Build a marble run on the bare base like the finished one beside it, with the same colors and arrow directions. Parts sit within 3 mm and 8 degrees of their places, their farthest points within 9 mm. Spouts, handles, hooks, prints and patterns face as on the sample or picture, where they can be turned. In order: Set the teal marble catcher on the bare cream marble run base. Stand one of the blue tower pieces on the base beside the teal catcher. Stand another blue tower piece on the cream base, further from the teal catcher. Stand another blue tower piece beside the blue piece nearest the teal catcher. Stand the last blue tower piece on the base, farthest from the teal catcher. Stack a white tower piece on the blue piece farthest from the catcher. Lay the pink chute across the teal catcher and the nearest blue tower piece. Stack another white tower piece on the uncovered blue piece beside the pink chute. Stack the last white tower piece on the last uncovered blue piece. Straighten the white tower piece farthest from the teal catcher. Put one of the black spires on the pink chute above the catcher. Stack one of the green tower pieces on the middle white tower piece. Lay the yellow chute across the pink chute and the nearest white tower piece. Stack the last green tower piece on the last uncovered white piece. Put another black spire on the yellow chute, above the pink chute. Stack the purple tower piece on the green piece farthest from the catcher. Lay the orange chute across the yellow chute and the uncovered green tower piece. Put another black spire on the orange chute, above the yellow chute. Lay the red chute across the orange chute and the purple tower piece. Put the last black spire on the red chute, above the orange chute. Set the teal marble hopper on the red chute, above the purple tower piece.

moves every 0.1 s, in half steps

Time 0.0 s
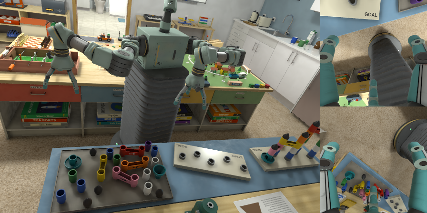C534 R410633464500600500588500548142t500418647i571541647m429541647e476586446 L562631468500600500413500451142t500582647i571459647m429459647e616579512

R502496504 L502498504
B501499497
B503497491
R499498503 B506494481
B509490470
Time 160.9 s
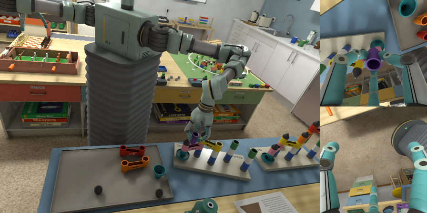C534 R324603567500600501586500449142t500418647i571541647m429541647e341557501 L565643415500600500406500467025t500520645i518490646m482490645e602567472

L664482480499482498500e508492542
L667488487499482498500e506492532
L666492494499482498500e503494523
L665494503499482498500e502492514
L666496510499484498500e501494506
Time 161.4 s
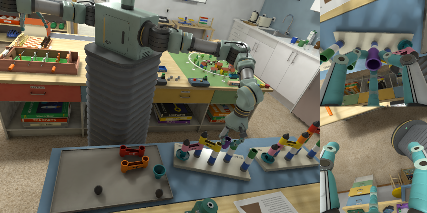C534 R324603567500600501586500449142t500418647i571541647m429541647e341557501 L604641412500600500411500454025t500520645i518490646m482490645e604566480

L665496517499486498500e500500496
L659496524499488498500e500504485
L643498526499490498500e498508481
L622498529499492498500
L594498524499494498500
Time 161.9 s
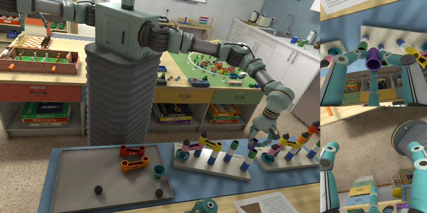C534 R324603567500600501586500449142t500418647i571541647m429541647e341557501 L635641417500600500415500447025t500520645i518490646m482490645e604566478

L568498520i475513486m524515485
L539498513
hold
hold
hold
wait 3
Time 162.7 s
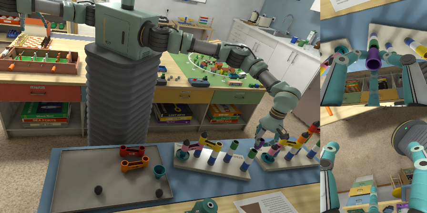C534 R324603567500600501586500449142t500418647i571541647m429541647e341557501 L641641419500600500416500446025t500520645i518490646m481490645e603567476

L497496503
hold
hold
hold
L499508503t500478488i472515481m528516481
L499518503t500476487i470517479m530517479
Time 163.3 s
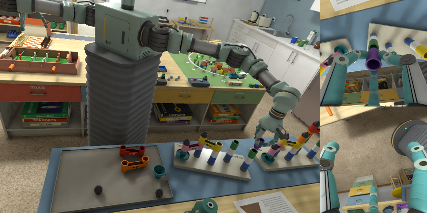C534 R324603567500600501586500449142t500418647i571541647m429541647e341557501 L641642419500600500416500446025t500520645i517490646m481490645e603567476

L499522503t500476486i469517478m531517478
L499518503
L499516503m531518478
L498516501
L499522503
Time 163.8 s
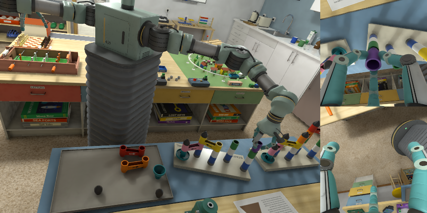C534 R324603567500600501586500449142t500418647i571541647m429541647e341557501 L641647419500600500416500446024t500519645i517489646m482490645e603569475

L501530502
L502540504
L503546503
L505542502
hold
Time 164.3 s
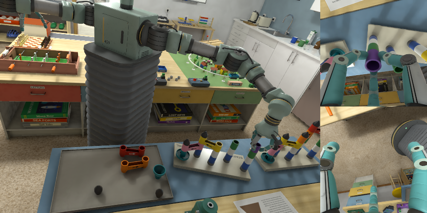C534 R323604568500600500586500449142t500418647i571541647m429541647e341557501 L641650419501600499416500446024t500519644i517489645m482490645e603571473

hold
hold
L503518503t500482491i476515485m524514486e501508506
L501508502t500494498i491505497m509505497e502506510
L499506503t500501500i500500501m500500501
L499506503t500502500i501499500m499499500
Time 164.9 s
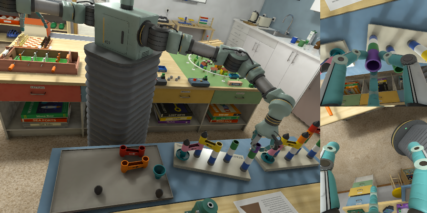C534 R324603567500600501586500449142t500418647i571541647m429541647e341557501 L641650419501600500416501446027t500520645i518488646m481489645e603572474

L499502503t500503500i502499500m498499500
L499492503t500503500i503499499m497498499
L497476503t500506501i506497500m496497500
L497460503t500506502i505498501m496497501
L500442504i504498501
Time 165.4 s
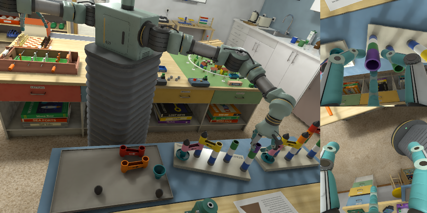C534 R324603567500600501586500449142t500418647i571541647m429541647e341557501 L641650419500600500416500446037t500526645i523486645m477487645e603570475

L492430501t500503501m498499501
L459430496
L417442491e505468537
L375466485500502500500i501500500e505480537
L350490483500504500500e504494524
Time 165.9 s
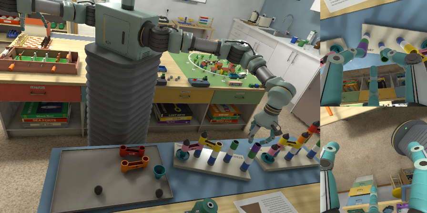C534 R324603567500600501586500449142t500418647i571541647m429541647e341557501 L630637417501600500416501446043t500530647i525485646m474485646e604563481

L340512479e501504508
L338528480501506502500e500514489
L337536478501506502500e498518475
L338538480501508502500e495518459
L338538480499506503500e492518447
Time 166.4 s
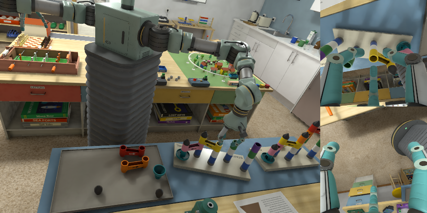C534 R324603567500600501586500449142t500418647i571541647m429541647e341557501 L599641413501600501414501449044t500530647i526485646m474485646e604565479

L338540480499506503500e487522431
Re500502500 L340542479499506503500e481524417
L340544479501508502500e472522401
L342542480
L342544480500508500500
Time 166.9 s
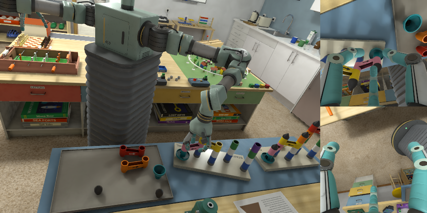C534 R324603567500600501586500449142t500418647i571541647m429541647e341557501 L562652407500600501411501454044t500530647i526485646m474485646e599570462

L341544481
L341544481498506501500
L341544481499506503500
L342544480499506503500e393518366
L342544480501506502500
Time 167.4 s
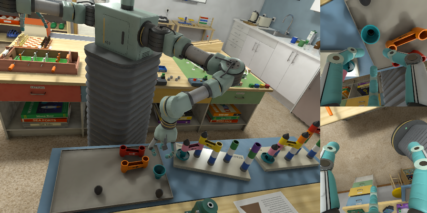C534 R324603567500600501586500449142t500418647i571541647m429541647e341557501 L528662403500600501409501458044t500530647i526485646m474485646e583573434

L347542480
L361538483501504502500
L380534485
L408526490
L434518494498502501500
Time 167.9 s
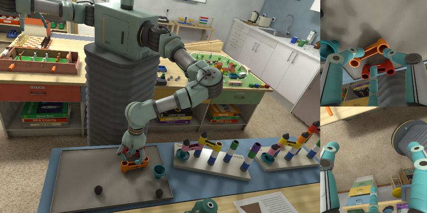C534 R324603567500600501586500449142t500418647i571541647m429541647e341557502 L499670398500600502408501461044t500530647i526485646m474485646e559578414

L464508498
L484502498
hold
hold
hold
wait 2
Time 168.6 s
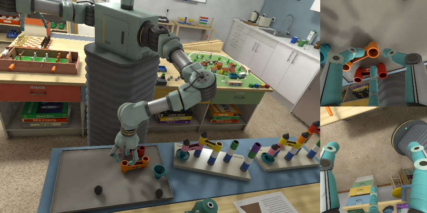C534 R324603567500600501586500449142t500418647i571541647m429541647e341557502 L494672398500600501408500461044t500530647i526485646m474485646e555580412

L503498501
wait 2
L503516503
L503534503497500499500
L502550504
L501550502t500496500i497502500m503502500
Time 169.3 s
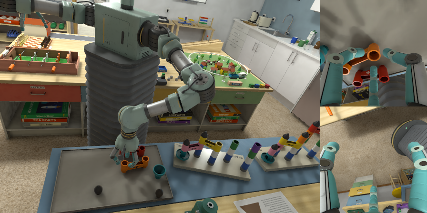C534 R324603567500600501586500449142t500418647i571541647m429541647e341557502 L495676398500600500408500461044t500530647i526485646m474485646e554582412

L501540502t500488500i490506500m510506500
L503524501
L501510502t500497499i496502499m504502499
Lt500492496i489506494m511506494
L501502502t500485492i480511488m521512488
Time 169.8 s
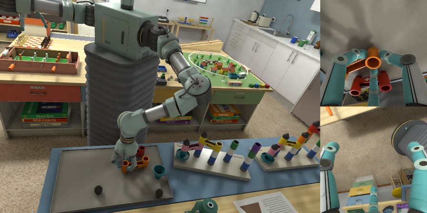C534 R324603567500600501586500449142t500418647i571541647m429541647e341557502 L495682398500600500408500461027t500521646i519489646m481489646e553585412

L505498502500498500500t500481490i476514485m525514485
L519486504500494500500
L540470511500486500500
L569448518500474500500i476513486
L592430525500460500500
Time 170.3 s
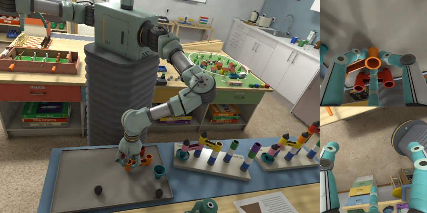C534 R324603567500600501586500449142t500418647i571541647m429541647e341557502 L500679399501600500411500455025t500520645i519490645m482490646e558583415

L611416529500446500500
L621410532500434500500
L628410533500422500500
L628414533500414500500
L626418534500408500500
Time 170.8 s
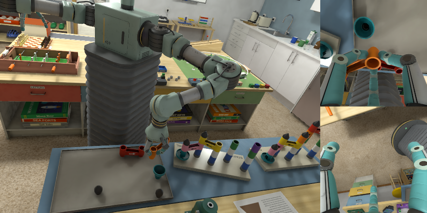C534 R324603567500600501586500449142t500418647i571541647m429541647e341557502 L522662405500600500437500422025t500520645i519490645m482490646e583573434

L620422534500406500500
L617424531500404500500e568480619
L611428529502404499500e555488615
L609434528502404499500e546500609
L607440529502406499500e538500601
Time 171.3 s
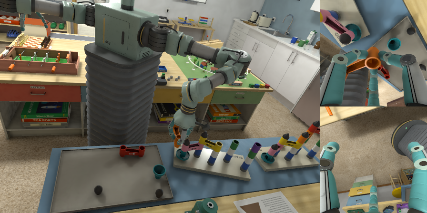C534 R324603567500600501586500449142t500418647i571541647m429541647e341557501 L550645412500600500509500400025t500520645i519490645m482490646e599569460

L607448529500406500500
L609454528500406500500
L609458528500404500500
L611460529500404500500e512500578
L614464530500404500500e509506575
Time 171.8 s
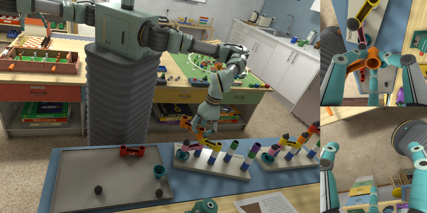C534 R324603567500600501586500449142t500418647i571541647m429541647e341557501 L573635417500600500572500430025t500520645i519490645m482490646e604569480

L617470531500406500500e506506567
L624480533500406500500e503506562
L630490537502406499500e501506552
L637502538502410499500e500514544
L637512538500418500500
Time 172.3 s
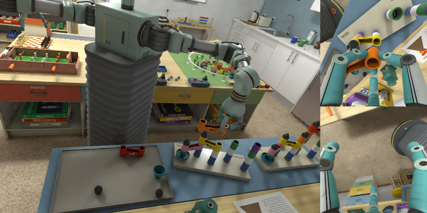C534 R324603567500600501586500449142t500418647i571541647m429541647e341557501 L600632424499600500600501493025t500520645i519490645m482490646e605571494

L624528533499434498500
L604540528499450498500
L577540521501468497500t500483492m525512485
L553532516499480498500
L528518509499490498500
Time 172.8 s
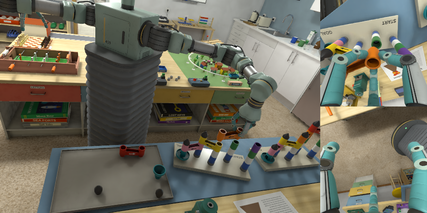C534 R324603567500600501586500449142t500418647i571541647m429541647e341558501 L621639430500600500596500529025t500519645i519490645m482490645e604575497

hold
hold
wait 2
L501496502
L501502502500502500500t500479488i470515480m529516479
L501512502502504499500t500478488i469516479m530516478
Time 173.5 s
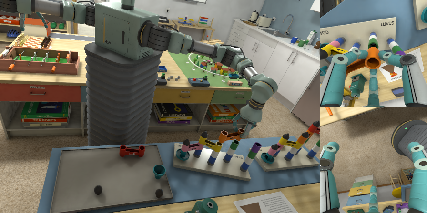C534 R324603567500600501586500449142t500418647i571541647m429541647e341558501 L622641430500600500595500530025t500519645i519490645m482490645e604575498

L499520503
L499520503t500478488
L499518503
L501516502
L501520502e498518496
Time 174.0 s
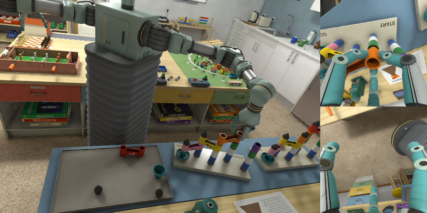C534 R324603567500600501586500449142t500418647i571541647m429541647e341558501 L622645430501600501596499529024t500519645i519489645m482490645e604577497

L502528504e497524499
L502536504
L502542504
L502536504
L502536504501500502500t500477487i470517480m529517480
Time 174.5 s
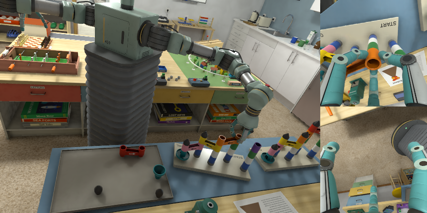C534 R323604568500600500586500449142t500418647i571541647m429541647e341558501 L622649430501600500596499529024t500520645i518490644m482490644e604581496

hold
hold
hold
hold
L502518504t500487495i484508493m516508493
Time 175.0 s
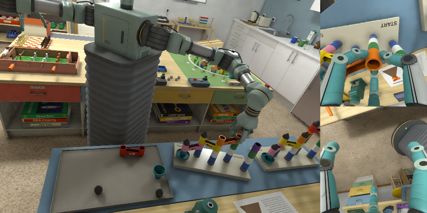C534 R323604568500600500586500449142t500418647i571541647m429541647e341557501 L622650430500600500596500529024t500520645i519491644m483492643e604581496

L501508502t500501500i499500500m501500500
L501504502t500502500i500499500m499499500
L501502502t500502500i501499500m498499500
L499496503t500503500i502499500m498498500
L498488505m498499500
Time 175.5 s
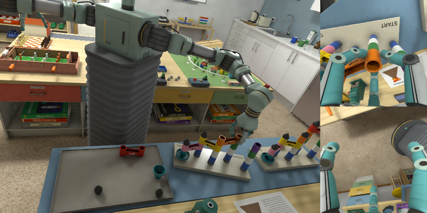C534 R324603567500600501586500449142t500418647i571541647m429541647e341558501 L622651430500600501596500529032t500525645i522490644m480490644e604581496

L498476505
L499462503t500502500i501499500m498499501
L498446501t500503501i502498501m497497502
L492434497e503472501
L458436484500504500500i502497501m497497501
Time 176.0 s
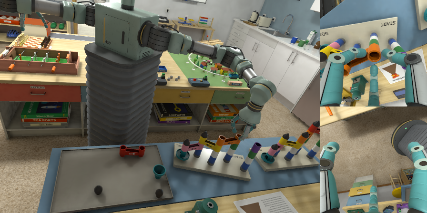C534 R324603567500600501586500449142t500418647i571541647m429541647e341557501 L621642430500600501596500529038t500528646i524488645m477487646e604576497

L418448468500508500500t500502500i502497501m498498501
L379470453500512500500t500502500m498498501
L359486444500516500500e500506450
L350494442500520500500i501499501
L347498441500522500500
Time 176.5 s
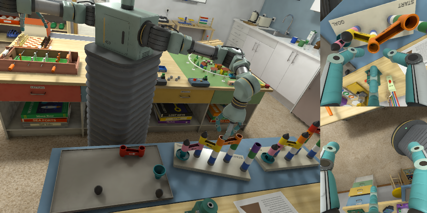C534 R324603567500600501586500449142t500418647i571541647m429541647e341558501 L599637420501600501598499520043t500530646i526485646m475486646e604575490

L347508441501524502500
L350520442501526502500e484508395
L351532441499528503500e475510384
L354538442498530501500
L354542442498530501500
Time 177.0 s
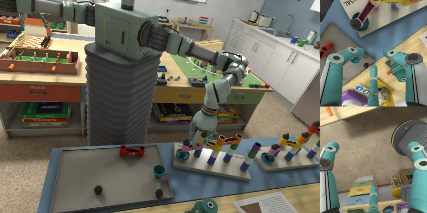C534 R324603567500600501586500449142t500418647i571541647m429541647e341557501 L563643406501600501600499499044t500530646i526485647m474485646e601576467

L353544445499530503500
L352544443499530503500
L355542444501530502500
L355544444500530500500
L355544444500530500500
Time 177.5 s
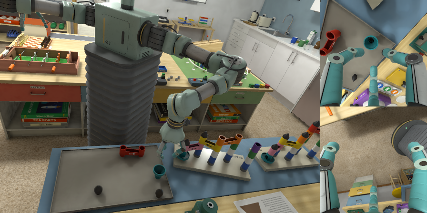C534 R324603567500600501586500449142t500418647i571541647m429541647e341557501 L532652393501600501597499477044t500530646i526485647m474485646e586570437

L352544443499528503500e374486370
L352544443499528503500e363494383
L355544444499526503500e356502397
L355544444498524501500e351516411
L356544446498522501500
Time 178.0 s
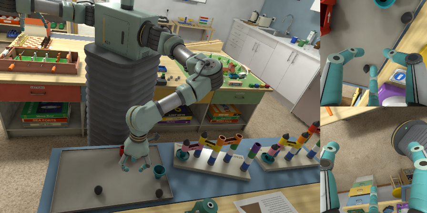C534 R324603567500600501586500449142t500418647i571541647m429541647e341557502 L501663380501600501591500458044t500530646i526485647m474485646e557569413

L358542445498520501500
L372538452499516503500
L391532456499512503500
L418524468498508501500
L442516478498506501500
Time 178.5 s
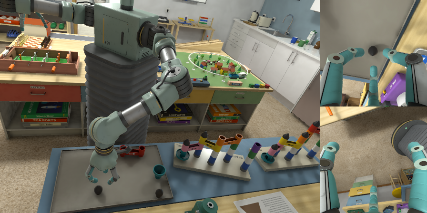C534 R324603567500600501586500449142t500418647i571541647m429541647e341557502 L477671370501600501586500449044t500530646i526485647m474485646e530576403

L467508489
hold
L497498499
L503496501500500500500
hold
hold
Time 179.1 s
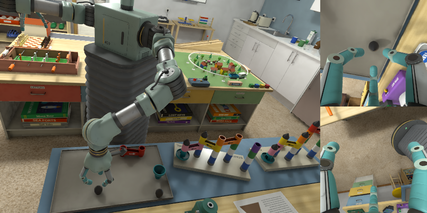C534 R324603567500600501586500449142t500418647i571541647m429541647e341557502 L474671369500600501586500448044t500530646i526485647m474485646e525577402

L503516501
L504536500498500501500
L505554502
L505556502
L503556501
